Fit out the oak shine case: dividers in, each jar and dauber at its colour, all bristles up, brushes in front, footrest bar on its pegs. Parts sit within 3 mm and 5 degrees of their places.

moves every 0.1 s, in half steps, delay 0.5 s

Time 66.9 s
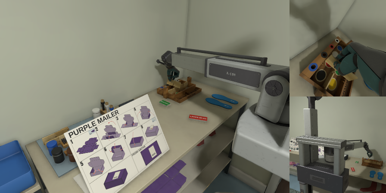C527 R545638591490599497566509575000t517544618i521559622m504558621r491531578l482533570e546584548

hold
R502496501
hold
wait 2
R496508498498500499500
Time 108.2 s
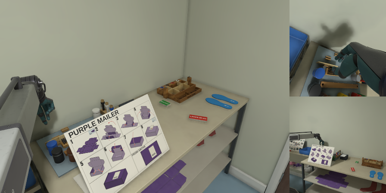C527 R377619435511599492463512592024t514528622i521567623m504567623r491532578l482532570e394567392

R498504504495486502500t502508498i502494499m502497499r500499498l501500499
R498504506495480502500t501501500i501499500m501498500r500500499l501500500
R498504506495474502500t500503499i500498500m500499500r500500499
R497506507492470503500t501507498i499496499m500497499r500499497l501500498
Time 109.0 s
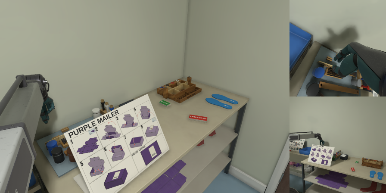C527 R377619436511599491451514586015t515533621i524563623m506565622r491531578l482532570e396567395

R496582509
R498568504
R499550502
R499532502
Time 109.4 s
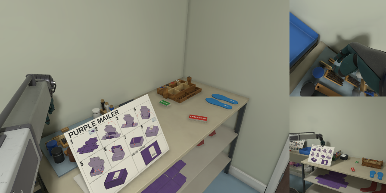C527 R376624438512598487435517574016t515533622i523563623m506564623r491531578l482532570e399569403

R500518500
hold
hold
hold
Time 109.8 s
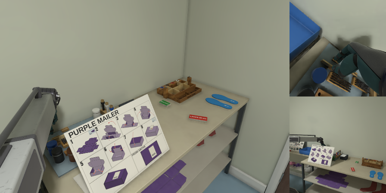C527 R375640440512598487434518573017t515532622i524564623m506563623r491531579l482532571e398583406

hold
hold
R497504501
hold
hold
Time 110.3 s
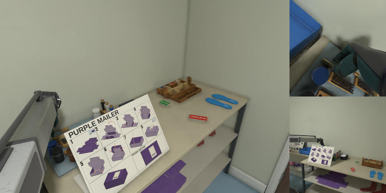C527 R375642440512598487434517573017t515532622i524564623m506563623r491531579l482532571e398587406

hold
R501512498500498500500
R501522498
R501534498
R501540498
R501536498
R500526500
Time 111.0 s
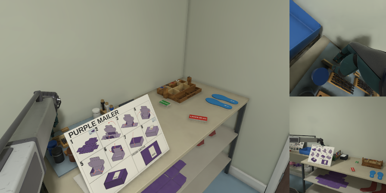C527 R375643440512598487434517573017t515532622i524564623m506563623r491531579l482532571e398588406

R500516500
hold
hold
hold
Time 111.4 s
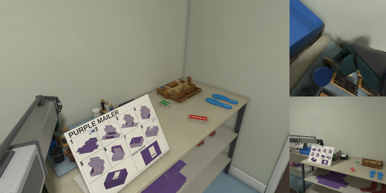C527 R376649440512598487434517573017t515532622i524564623m506563623r491531579l482532571e399593405

Rt502514496i498492498m498493497
Rt503517494
Rt503516494i498492498m499493497
Rt503515493i499492498m500493497
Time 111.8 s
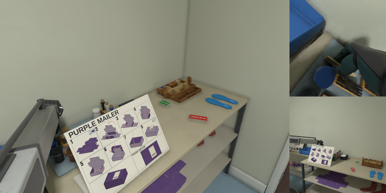C527 R376652440512598487434517573017t515532622i524564623m506563623r491531579l482532571e399596405

Rt503517491
Rm500493497
hold
Rt502516491
Ri499492497
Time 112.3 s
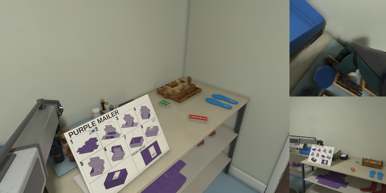C527 R376652440512598487434517573002t517542619i522558622m504558621r491531579l482532571e399596405

hold
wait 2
R499490502
R499474502
R497454501
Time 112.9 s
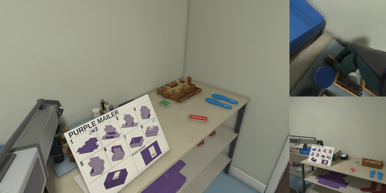C527 R376652440512599487434517573000t517542619i522558622m504558621r491531579l482532571e399596405

R498436499
R500420500
R500406500
R500398500
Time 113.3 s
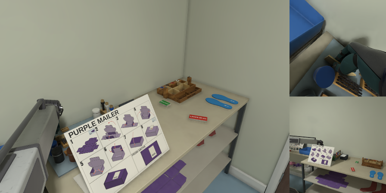C527 R376651440512598487434517573000t517543619i522558622m504558621r491531579l482532571e399593405

R497398501
R497406501500502500500
R498420499502506501500
R498454499504520500500
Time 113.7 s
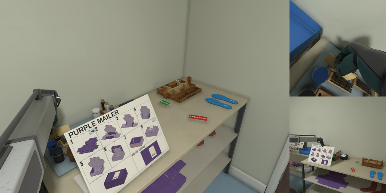C527 R376635440512599487434517573000t517544618i522559622m504558621r491531579l482532571e399578405

R500488500507532499500
R500504500507536499500
R500504500509536500500
R500502500509538500500
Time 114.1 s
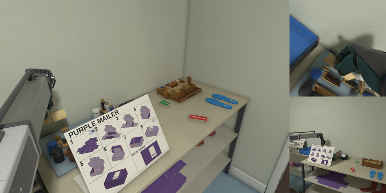C527 R375615440512599488434517573000t517544618i522559622m504558621r491531579l482532571e398563405

R498504499509538500500
R498504499509536500500
R500504500509536500500
R500502500509536500500
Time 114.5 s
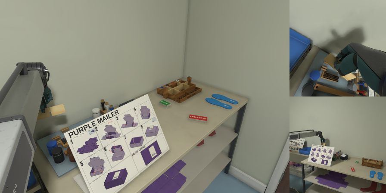C527 R375608440509599490451513586000t517544618i522559622m504558621r491531579l482532571e396558400

R498502499507536499500
R500502500507536499500
R500504500509536500500
R498502499509536500500
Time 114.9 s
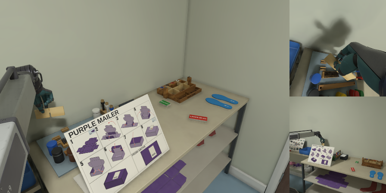C527 R375609440507600494477507597000t517544618i522559622m504558621r491531579l482532571e391559394

R498502499507534499500
R498504499507528499500
R498508499504522500500
R498518499503514499500
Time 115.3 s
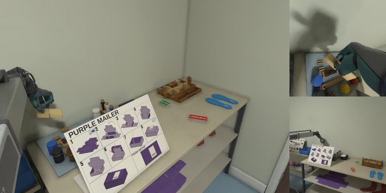C527 R375608440505600498505501600000t517544618i522559622m504558621r491531579l482532571e385560390

R498526499
R498520499
hold
hold
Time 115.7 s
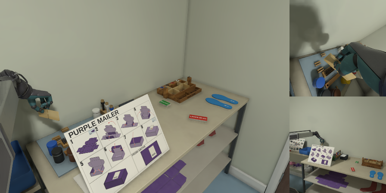C527 R375609439506600503530495595000t517544618i522559622m504558621r491531579l482532571e379562388

R500502500
hold
B500498500
B500493500
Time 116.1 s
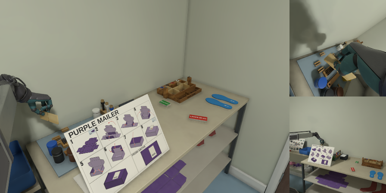C527 R375612439506600504536494593000t517544618i522559622m504558621r491531579l482532571e377565388

B500488500
B499484500
B499480499
B500475499
B500470500
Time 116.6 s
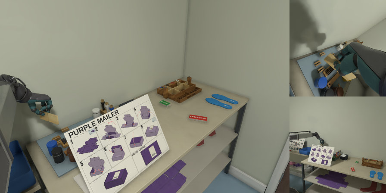C527 R375612439506600504535494593000t517544618i522559622m504558621r491531579l482532571e377566388

B499466500
B499462499
B499459499
B499455499
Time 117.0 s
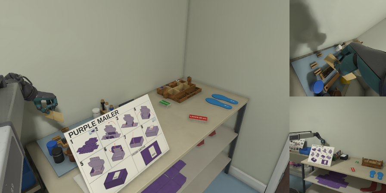C527 R380612444506600504536494593000t517544618i522559622m504558621r491531579l482532571e382566393

B499451499
B499447499
B499444500
B499442499
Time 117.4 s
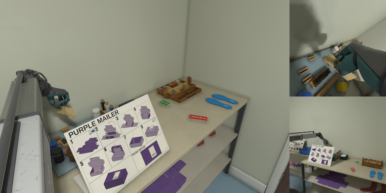C527 R392612454506600504536494593000t517544618i522559622m504558621r491531579l482532571e394566403

B499439499
B499436499
B499434499
B499433499
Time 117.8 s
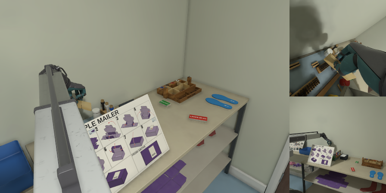C527 R408612469506600504536494593000t517544618i522559622m504558621r491531579l482532571e410566418

B499432499
B498430499
B498429499
B499428499
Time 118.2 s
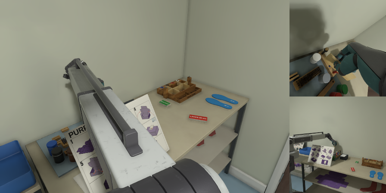C527 R429612487506600504536494593000t517544618i522559622m504558621r491531579l482532571e430566436

B499427499
B499428499
B498429499
B498430498
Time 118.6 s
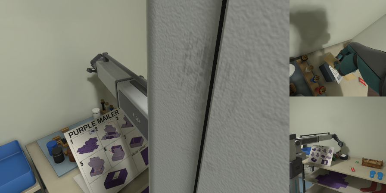C527 R452612508506600504536494593000t517544618i522559622m504558621r491531579l482532571e454566457

B498430498
B499431499
B499432499
R487510510 B498434499
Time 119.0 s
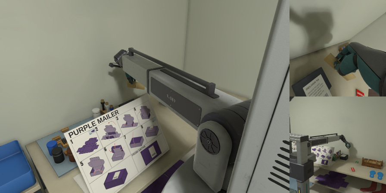C527 R480613533506600504537494593000t517544618i522559622m504558621r491531579l482532571e483564481

B499437499
B500439499
B499441499
B499444499
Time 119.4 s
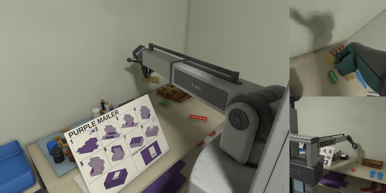C527 R503611550506600504537494593000t517544618i522559622m504558621r491531579l482532571e501564497

B499447499
B499451500
B499455500
B499459499
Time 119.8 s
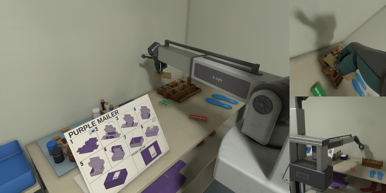C527 R523612570506600504538494593000t517544618i522559622m504558621r491531579l482532571e521565519

B499462499
B499465500
B500470500
B500475499
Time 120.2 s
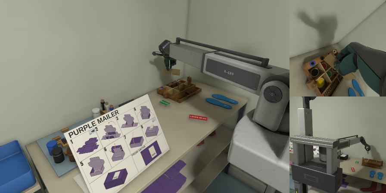C527 R540613586507600504538494592000t517544618i522559622m504558621r491531579l482532571e540565535

B500479499
B500482502
B500486502
B499491501
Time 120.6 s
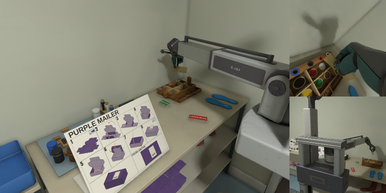C527 R556613598506600504538494592000t517544618i522559622m504558621r491531579l482532571e556565546

hold
hold
hold
hold
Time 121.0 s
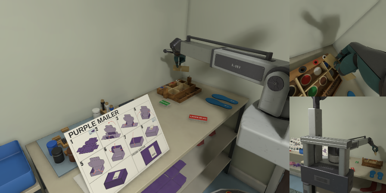C527 R561614606507600503538494592000t517544618i522559622m504558621r491531579l482532571e565563552

hold
hold
hold
R501500498499504502500
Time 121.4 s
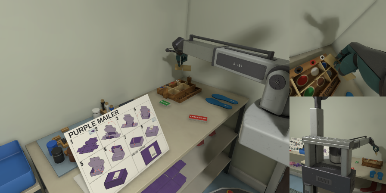C527 R564613605506600504538494592000t517544618i522559622m504558621r491531579l482532571e567563551

R499500497499508504500
R499500497498514506500
R497502497495520507500
R496504494494526509500
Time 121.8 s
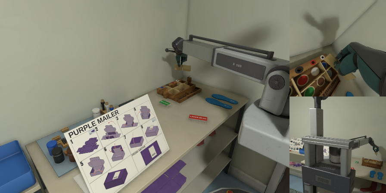C527 R564613605506600504538494592000t517544618i522559622m504558621r491531579l482532571e567563551

R494508493494528510500
R489524489494526509500
R484544485497518507500
R484570487499510504500
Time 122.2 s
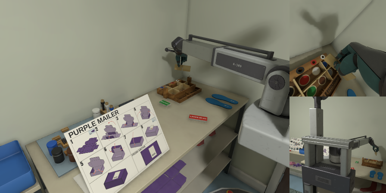C527 R563613605504600502544496590000t517544618i522559622m504558621r491531579l482532571e566562552

R489588489
R496584494
R500568496
R501548498
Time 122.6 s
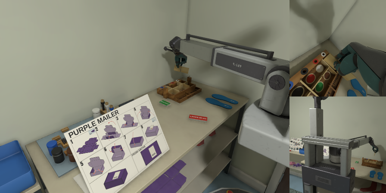C527 R561615603497600498561504579000t517544618i522559622m504558621r491531579l482532571e562563555

R501534498
R501516498
hold
hold
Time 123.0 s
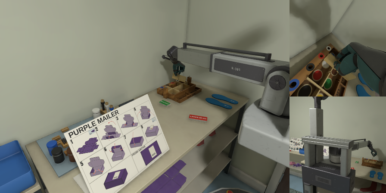C527 R558633601495600497564505576000t517544618i522559622m504558621r491531579l482532571e559578555

hold
hold
R503498499
hold
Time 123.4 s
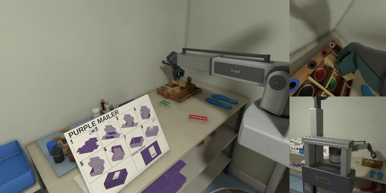C527 R558640601495600497564505577000t517544618i522559622m504558621r491531579l482532571e559584554

hold
R503500499
hold
R503502499
R500508496
R498516495499498502500
R500520496
R503518499
R503514499
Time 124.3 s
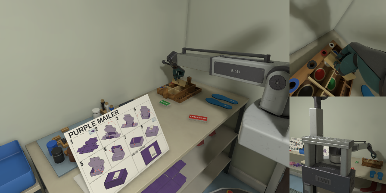C527 R558640601495600497564505577000t517544618i522559622m504558621r491531579l482532571e559584554

R501512498
R503508499
R504504501
R506504502
